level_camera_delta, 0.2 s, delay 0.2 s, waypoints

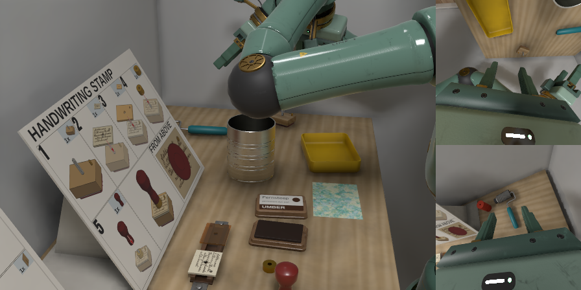R 8 360 1225, -71 71 4, 24 19 95, 55. L 199 313 1072, 12 84 53, -90 -14 42, 45. Base. Camera 1361, -1 43 90, 100 1 0

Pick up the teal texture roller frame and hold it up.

R465545475515480494500 L500494498494513527500 B500499499
